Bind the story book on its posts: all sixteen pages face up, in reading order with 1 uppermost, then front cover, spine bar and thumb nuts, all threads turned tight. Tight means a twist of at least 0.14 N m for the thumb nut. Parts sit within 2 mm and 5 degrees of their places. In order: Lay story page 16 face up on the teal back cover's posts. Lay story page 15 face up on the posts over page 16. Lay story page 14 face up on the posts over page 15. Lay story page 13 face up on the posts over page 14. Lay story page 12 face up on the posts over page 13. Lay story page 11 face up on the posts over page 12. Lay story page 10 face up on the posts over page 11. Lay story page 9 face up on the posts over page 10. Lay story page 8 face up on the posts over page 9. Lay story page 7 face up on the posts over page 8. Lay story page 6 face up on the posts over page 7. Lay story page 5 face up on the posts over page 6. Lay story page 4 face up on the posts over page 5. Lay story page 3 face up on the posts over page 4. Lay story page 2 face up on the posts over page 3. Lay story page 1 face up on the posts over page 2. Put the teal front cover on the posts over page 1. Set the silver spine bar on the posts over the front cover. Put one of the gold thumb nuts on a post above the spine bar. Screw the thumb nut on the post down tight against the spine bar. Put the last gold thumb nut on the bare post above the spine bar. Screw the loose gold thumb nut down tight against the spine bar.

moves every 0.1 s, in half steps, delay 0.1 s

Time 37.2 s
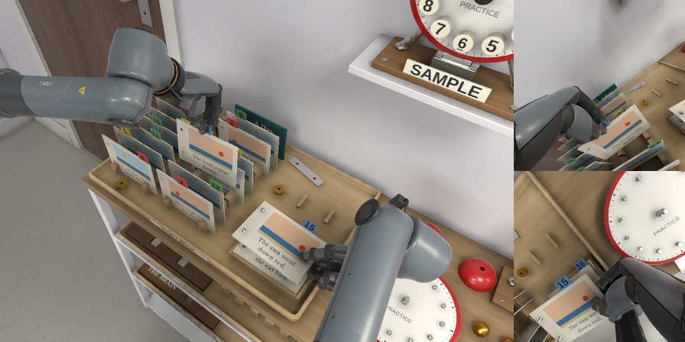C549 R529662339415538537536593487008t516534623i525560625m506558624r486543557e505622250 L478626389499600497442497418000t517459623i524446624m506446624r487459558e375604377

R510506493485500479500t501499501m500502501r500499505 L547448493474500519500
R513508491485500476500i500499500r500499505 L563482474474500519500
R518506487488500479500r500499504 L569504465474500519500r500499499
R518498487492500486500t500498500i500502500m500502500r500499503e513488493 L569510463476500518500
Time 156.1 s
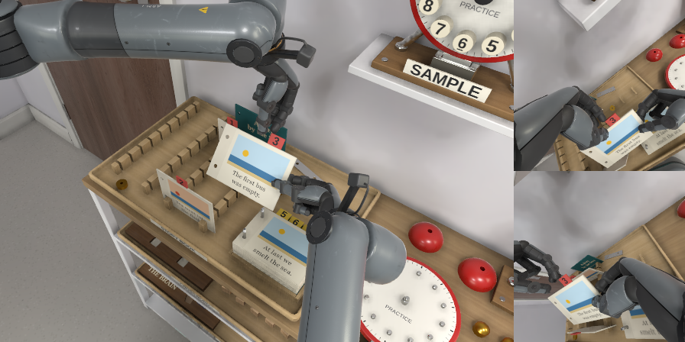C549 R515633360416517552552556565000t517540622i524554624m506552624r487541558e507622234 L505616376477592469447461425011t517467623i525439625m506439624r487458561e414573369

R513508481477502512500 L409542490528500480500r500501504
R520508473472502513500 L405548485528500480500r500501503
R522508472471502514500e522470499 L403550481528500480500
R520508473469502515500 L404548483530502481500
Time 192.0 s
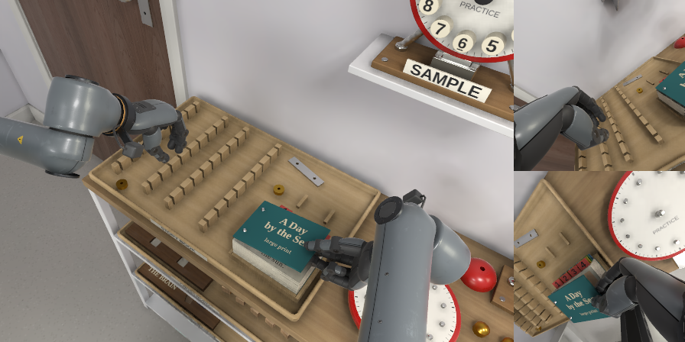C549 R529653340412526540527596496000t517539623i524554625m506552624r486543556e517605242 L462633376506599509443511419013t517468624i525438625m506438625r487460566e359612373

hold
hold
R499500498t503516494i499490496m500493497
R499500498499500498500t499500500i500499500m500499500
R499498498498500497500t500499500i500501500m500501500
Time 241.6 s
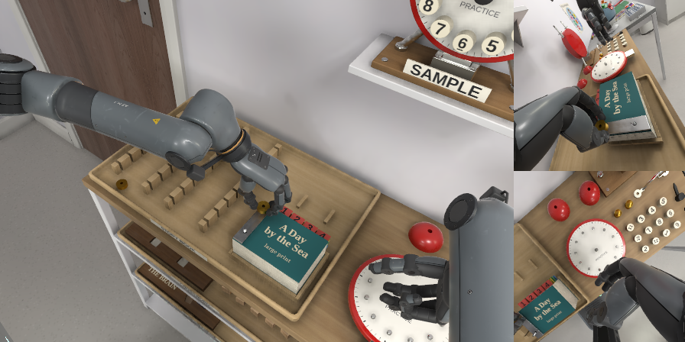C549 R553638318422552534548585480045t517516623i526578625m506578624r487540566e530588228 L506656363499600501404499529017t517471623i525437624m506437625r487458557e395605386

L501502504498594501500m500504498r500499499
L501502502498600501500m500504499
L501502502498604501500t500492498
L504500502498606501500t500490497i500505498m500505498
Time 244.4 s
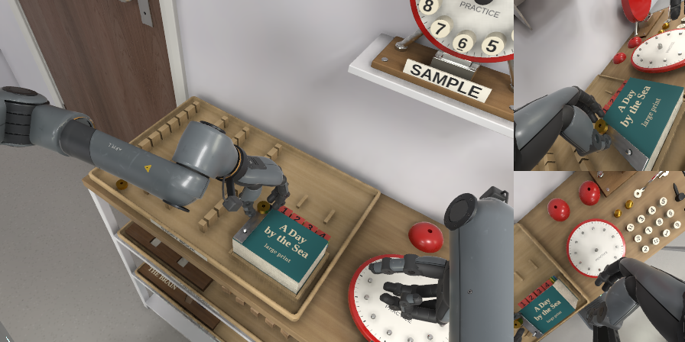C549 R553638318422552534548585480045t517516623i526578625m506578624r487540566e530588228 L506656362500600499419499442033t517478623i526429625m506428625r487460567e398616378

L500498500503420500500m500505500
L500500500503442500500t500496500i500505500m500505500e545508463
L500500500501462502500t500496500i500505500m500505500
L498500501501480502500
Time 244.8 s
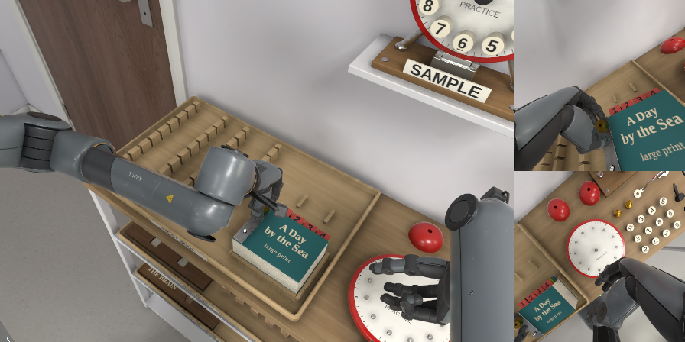C549 R554638318422552534548585480045t517516623i526578625m506578624r487540566e530587228 L507656363501600499459500409024t517474623i525434625m506434625r487460567e409622368

L499500498501492502500t500497500
Lt500499500m500502499
Lt501494499i500504499m500505498r500500498
Lt501488497i499507498m500507497r500500497
L499500498500510500500t501486496i499508498m500508497
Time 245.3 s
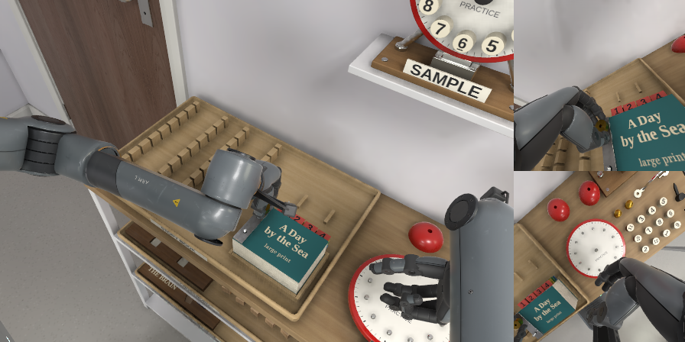C549 R554639318422552534548585480045t517516623i526578625m506578624r487540566e530587228 L507656363500600500465500406019t517471623i525436625m506436625r487460566e412622366

L498500501500524500500t501486496i499509498m500509497r500500497
L498500501500542500500r500500497
L498500501500560500500t501487496m500508497
L498502501500578500500t501489497i499507498m500507498r500500497e447476550
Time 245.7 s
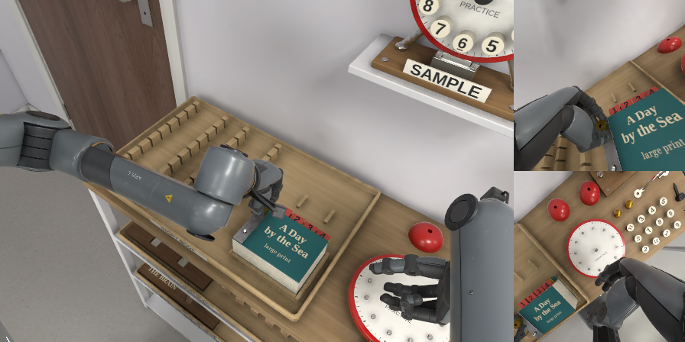C549 R554639318422552534548585480045t517516623i526578625m506578624r487540566e530587228 L507656363500600500449500414017t517471623i525437625m506437625r487459562e408621370

L498502501498594501500t501490498i500506498m500505498
L498502501498604501500t500492498i500505498r500500497
L498502501497604500500m500504498r500499497
L498502501497602500500t500493498i500504499
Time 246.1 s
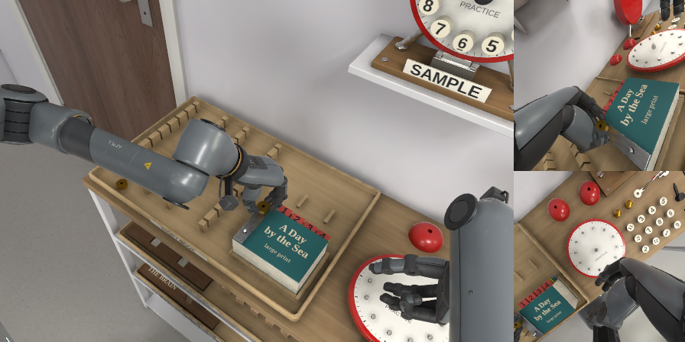C549 R553638318422552534548585480045t517516623i526578625m506578624r487540566e530588228 L507656363499600500406499465018t517472623i525437625m506437625r487459559e397614380

L500502503499598498500t500491498i500505499
L500504503500594500500t501489497i500506498m500506498r500499499
L500504503498592501500t501487497i499507498
L501504504498594501500m500506498
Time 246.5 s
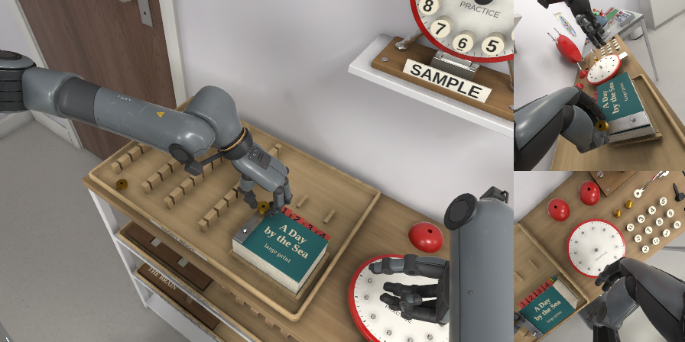C549 R553638318422552534548585480045t517516623i526578625m506578624r487540566e530588228 L506656363500600501407500538018t517472623i525437625m506437624r487458557e396603387

L502502503498600501500t501486496m500507498r500499500
L501502502498604501500m500506498
L503502500498604501500t500487497
L503500500498600501500t500488497
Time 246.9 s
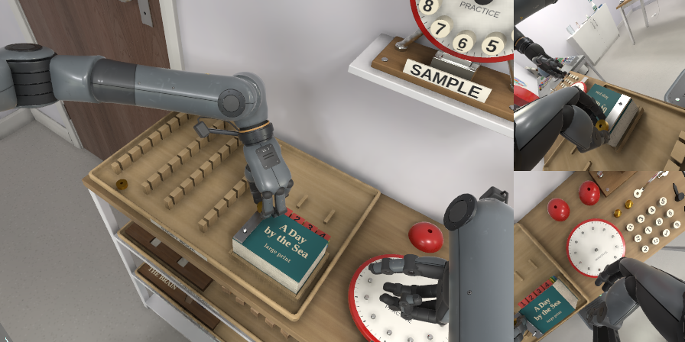C549 R553638318422552534548585480045t517516623i526578625m506578624r487540566e530588228 L506656363501600501457500590017t518471623i525436625m506438625r486457556e411598383

L502500499500588503500t499489497m500505498
L502500499500570503500t500493498i500505499m500503499
L502500499501548502500t500499500i500501500m500501500
L500500497501530502500t500501500i500499500m500499500
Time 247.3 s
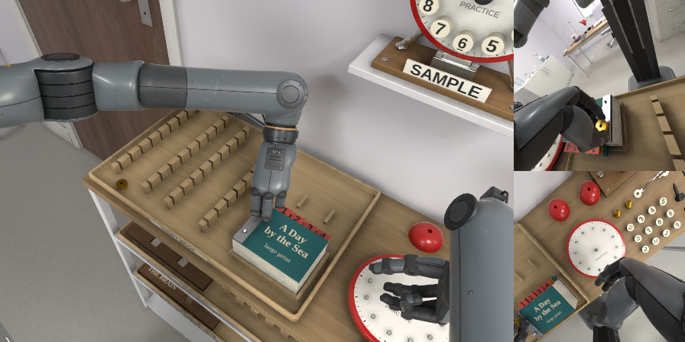C549 R553639318422552534548585480045t517516623i526578625m506578624r487540566e530588228 L507656363500600499524501597018t518471623i525436625m506438625r486457557e433593367

L500500497501514502500t500501500i500499500m500498500
L500500500501500502500t500502500i500498500m500497500
L500502500500486500500t500502500i500497500m500497500
L498502501500468500500t500506500i501494500m500493500r500501503e465508537
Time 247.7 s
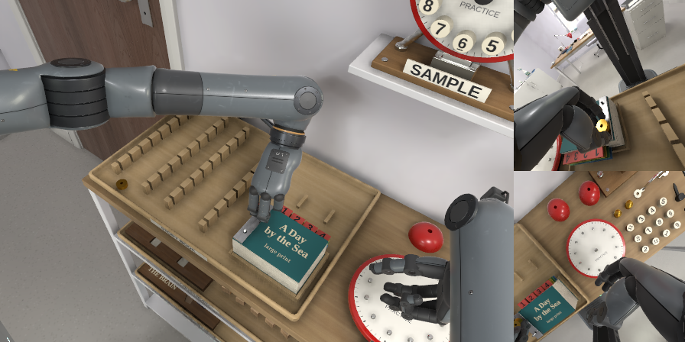C549 R554639318422552534548585480045t517516623i526578625m506578624r487540566e530588228 L507656363500600500532500595022t518473623i525434625m506436625r486457557e435592364

L498500501500448500500t500504500r500502506
L498500501500430500500t499503500m500495500r500503507
L498500501500412500500r500502506
L496500501502400499500r500501504e394520564
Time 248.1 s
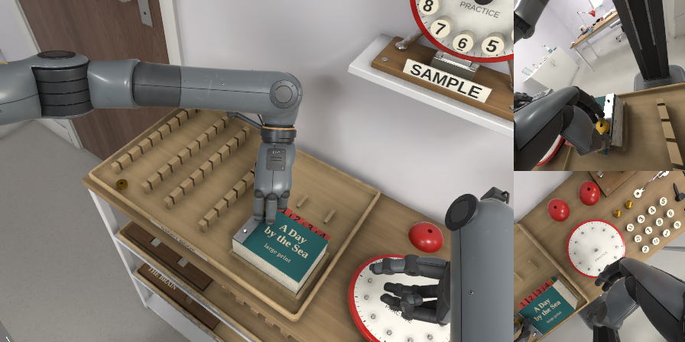C549 R554639318422552534548585480045t517516623i526578625m506578624r487540566e530587228 L507657363500600500496500600032t517478624i526429625m506429625r487459562e424595375

L497500500500396497500r500500503
L497500500499398498500
L498500497499404498500e428522520
L500500497500406497500e444538504
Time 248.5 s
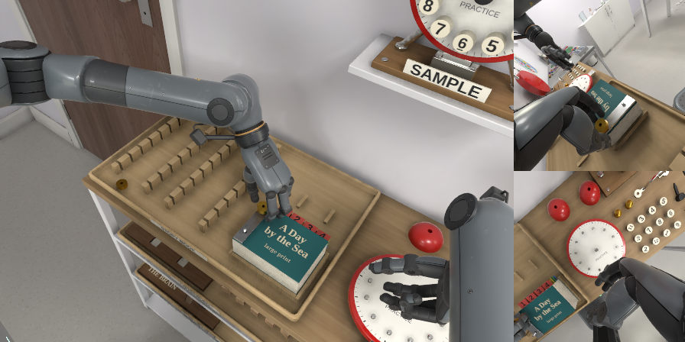C549 R553638318422552534548585480045t517516623i526578625m506578624r487540566e530588228 L506657363499600501422499563033t517478624i526428625m506429625r487460566e400600387

L502498499500406497500
L502496499500406497500
L500498497502402499500
L502500499502398499500
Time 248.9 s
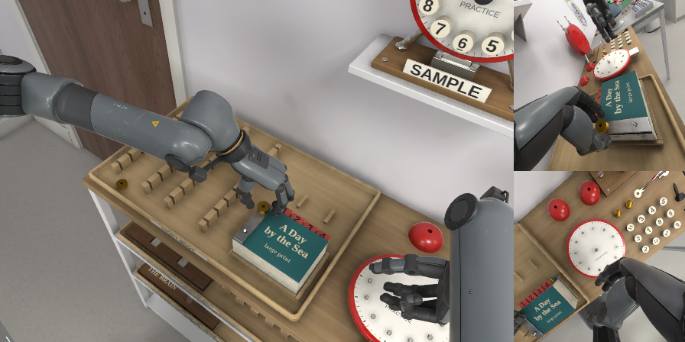C549 R553638318422552534548585480045t517516623i526578625m506578624r487540566e530588228 L506657363499600500400499497033t517478624i526428625m506429625r487460567e395610383

L503500500502394499500
L503498500502396499500t500498500i500503500m500502500
L502498499503406500500t500495500i499506500m500505500
L500498500503420500500i499506500m500505500
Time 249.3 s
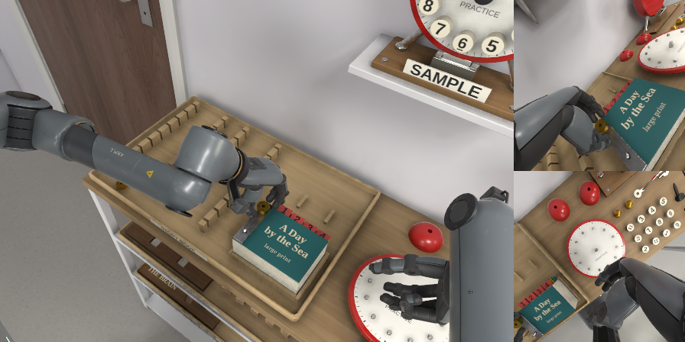C549 R553639318422552534548585480045t517516623i526578625m506578624r487540566e530588228 L507656363500600499424499435033t517478624i526429625m506429625r487460567e401619375

L500500500503442500500t500496500i499506500m500505500e546508464
L500500500501462502500t500496500m500504500
L499500498501478502500t500496500i500502499
Lt500499499i500503499m500501499
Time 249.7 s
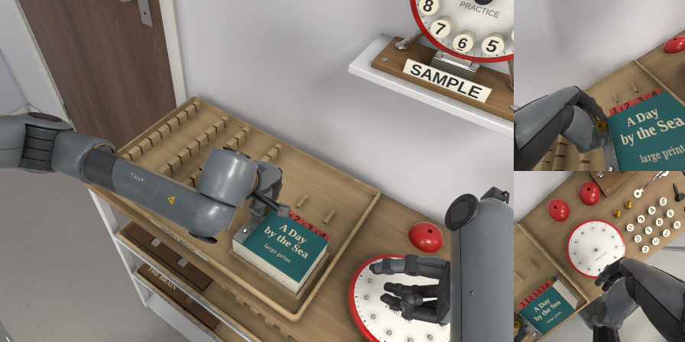C549 R554639318422552534548585480045t517516623i526578625m506578624r487540566e530587228 L507656363501600499461500408021t517473624i525435625m506435625r487460567e410622367

L497500500t501495498i500506498m500503498r500500498
Lt501490497i499509498m500506497r500500497
Lt502487496i499509497m500507497
L500498500500504500500m500506498r500500497
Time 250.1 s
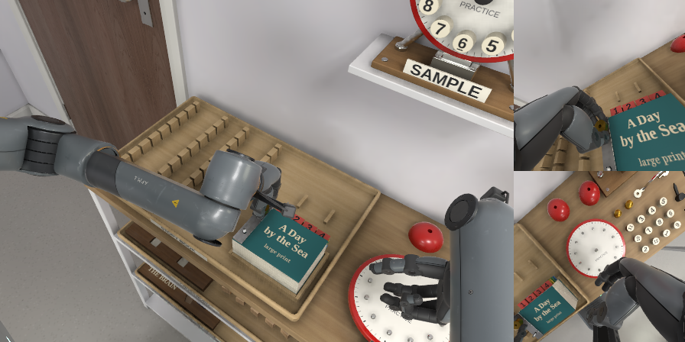C549 R554639318422552534548585480045t517516623i526578625m506578624r487540566e530588228 L507656363500600500465500406019t517471623i525436625m506436624r487460565e411622367

L500498500500514500500t502489498i499508498m500505499r500500497
L498498501500526500500t501492498i500506498m500503499
L498498501500546500500i500506499r500500497
L501500502500566500500
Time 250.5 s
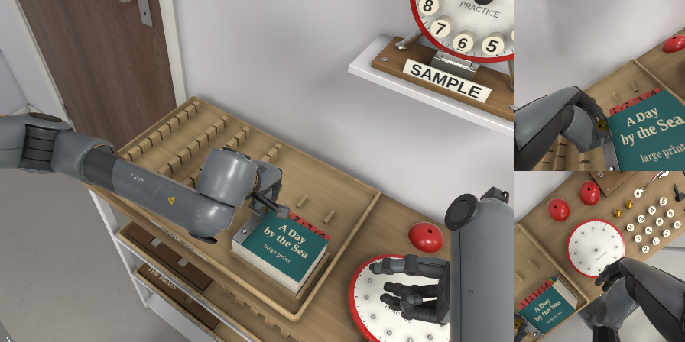C549 R553639318422552534548585480045t517516623i526578625m506578624r487540566e530588228 L507656363500600500451500413018t517471623i525437624m506437624r487460561e407621370

L500500503500586500500t500490498m500503499r500499497e444472553
L498500501500598500500t501488497i499507498m500504499
L498500501498604501500t501487497r500499498
L500500503498604501500t501487496i499508497m500505498r500499499
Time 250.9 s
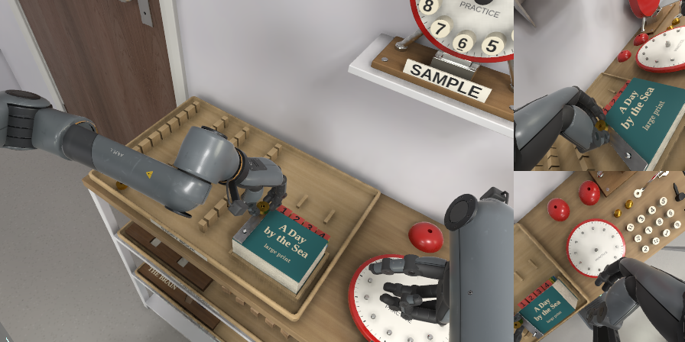C549 R553639318422552534548585480045t517516623i526578625m506578624r487540566e530588228 L506656362500600501412500453017t517471623i525437625m506437624r487459558e398616378

L500502503497600500500r500499499
L501502504497598500500t500489497i499507498m500504499r500499499
L501502504497594500500t500488497m500504499r500499499
L501502504500592500500
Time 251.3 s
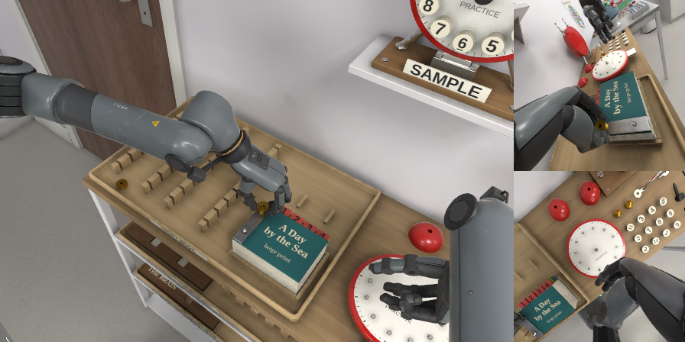C549 R553638318422552534548585480045t517516623i526578625m506578624r487540566e530588228 L506657362499600500404499527017t518471623i525437624m506438624r487458557e395604386

L502502503500594500500t499487496i499508497m500504498
L504500502498600501500
L504500502498606501500
L504500502498606501500
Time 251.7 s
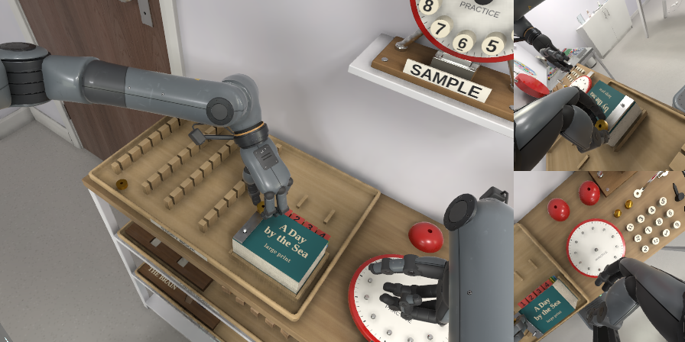C549 R553638318422552534548585480045t517516623i526578625m506578624r487540566e530588228 L506657363500600501445499583017t518470623i525437624m506437624r486457556e408599384

L504498499498598501500
L503498498498582501500t499489497i499509498
L503498498500562503500t500495499i500504499m500502499
L502498499501544502500t501500500i500499500m500501500
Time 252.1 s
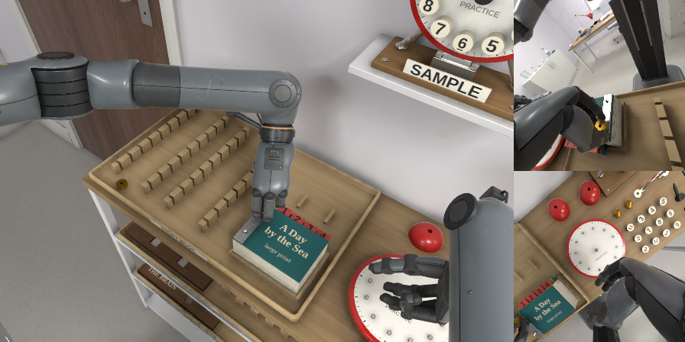C549 R553639318422552534548585480045t517516623i526578625m506578624r487540566e530588228 L507657363501600499513500599017t518470623i525436624m506437624r486457556e428595371

L502498499501526502500t500501500m500499500
Lt499502500i500499500m500498500
L499500498500494500500t499502500i500498500m500497500
L499500498500480500500t499503500i500497500m500496500
